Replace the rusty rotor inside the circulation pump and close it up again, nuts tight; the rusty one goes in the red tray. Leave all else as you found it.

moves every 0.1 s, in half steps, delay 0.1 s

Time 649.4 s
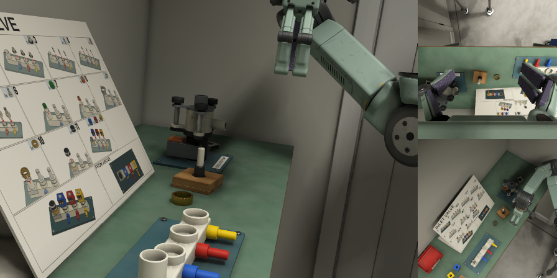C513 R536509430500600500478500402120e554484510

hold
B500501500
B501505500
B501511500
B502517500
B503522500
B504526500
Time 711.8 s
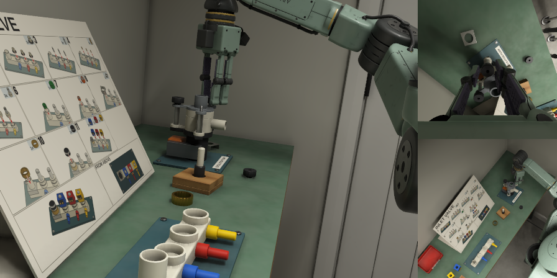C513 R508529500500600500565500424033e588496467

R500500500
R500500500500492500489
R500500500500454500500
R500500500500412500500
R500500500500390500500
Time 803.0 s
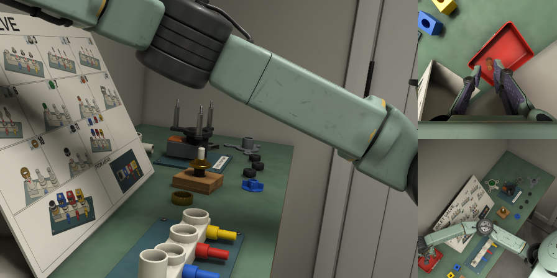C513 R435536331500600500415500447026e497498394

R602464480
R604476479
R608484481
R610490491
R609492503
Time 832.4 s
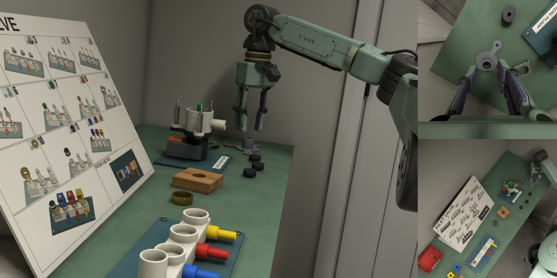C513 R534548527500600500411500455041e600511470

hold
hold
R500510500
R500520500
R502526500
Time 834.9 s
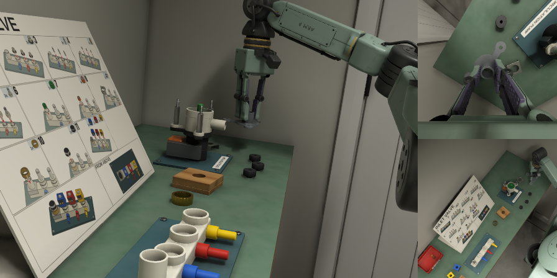C513 R530535521500600500412500452026e596503469

R449440441500496500500
R442452431500496500500
R440466430500496500500
R437478426498494500500
R437486426
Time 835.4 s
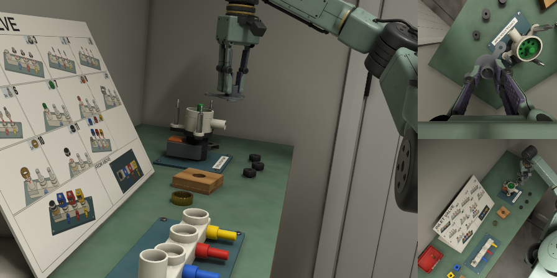C513 R516522504500600501414500449026e589496467

R442498431500496500500
R449506442500496500500e478492499
R464510461
R478510475
R490506489
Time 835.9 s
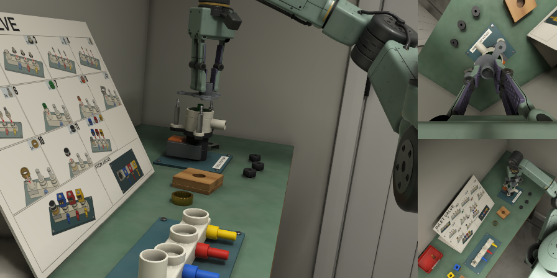C513 R503522489500600500416500446026e584495467

R497502496
hold
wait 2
R500502502
R500504502
R500508500
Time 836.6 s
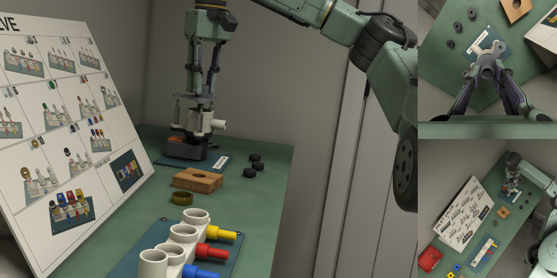C513 R502523489500600500416500446026e584495467

R502512500
R502512500
R500512500
R500512500
R500512500
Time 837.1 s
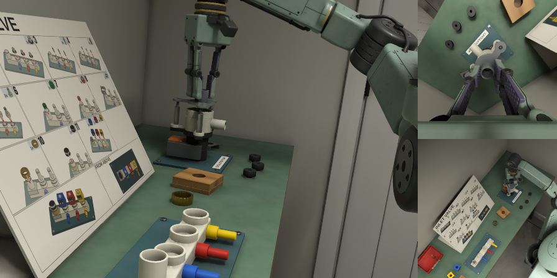C513 R503526489500600500416500446026e585497468

R500512500
R500512500
hold
R500502500
hold
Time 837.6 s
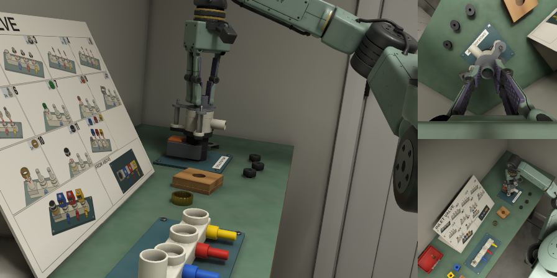C513 R503528489500600500416500446026e585498468

hold
R500502500500498500514
hold
hold
hold
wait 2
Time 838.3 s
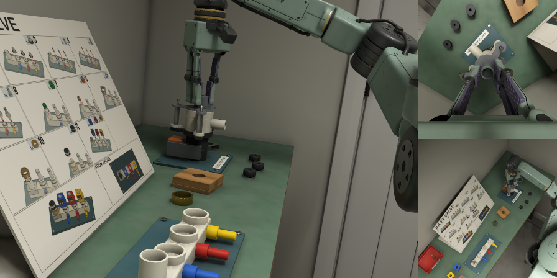C513 R503529489500600500416500445030e585498469

hold
hold
hold
hold
R502474500500498500500
R510448499500494500500
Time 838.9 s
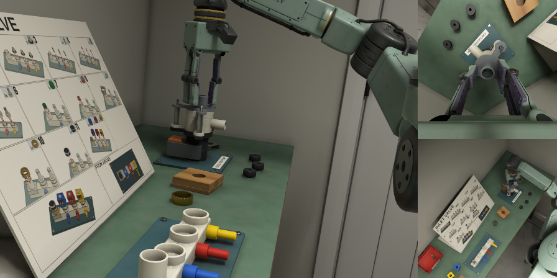C513 R503527489500600500417500445040e585497468

R527440494500492500500
R549450491500490500497e531494494
R573486488500488500500e566504493
R585526484500488500500e593504485
R585558484498486498500e599518484
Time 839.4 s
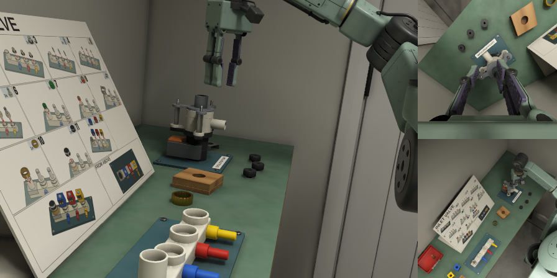C513 R517520486499600501422500437037e598495465

R575574485498486498500
R565586487498486500500e581536487
R555590488500488500500e574524480
R543588492500488500500e556528484
R527580494498490500500
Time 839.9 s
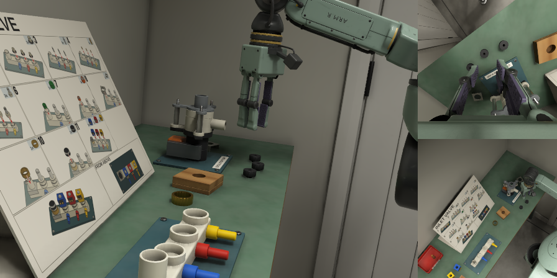C513 R533542483500600501431500428037e619503461

R514560498498492500500
R506538499
R502518500500498498500
hold
R500500500
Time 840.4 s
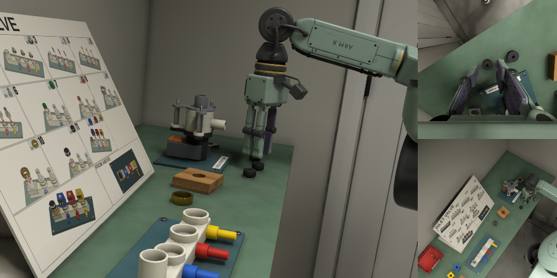C513 R535551483500600500433500425037e621509462

hold
R500502500
R500510500
R502518498
R502524498
R500524500
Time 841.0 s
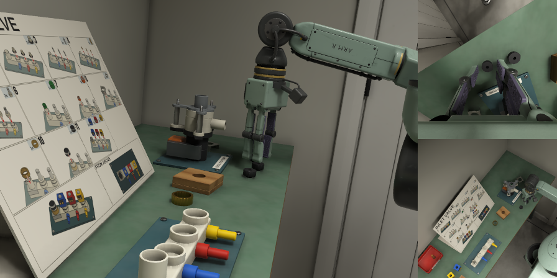C513 R536554482500600500433500425037e622510462

R500522500
R500518500500500500483
R500512500
hold
R500502500
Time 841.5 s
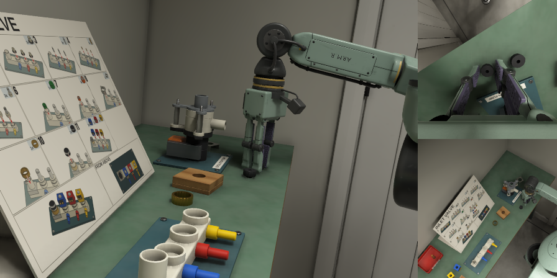C513 R536558482500600500433500425025e622512462

hold
hold
R500500500500500500495
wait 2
R498476500500498500500
R496448501500494500500
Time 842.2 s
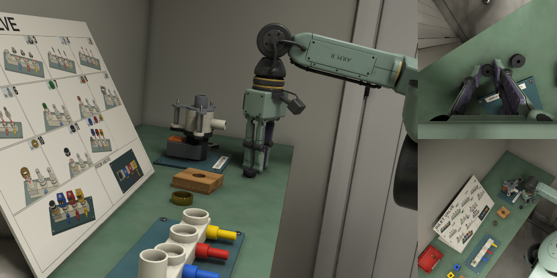C513 R535557482500600500434500425024e622512462

R488422502500492500500
R478408505500490500500
R465402509500490500500
R453408511500490500500e441450508
R439418513500488500500e428450508
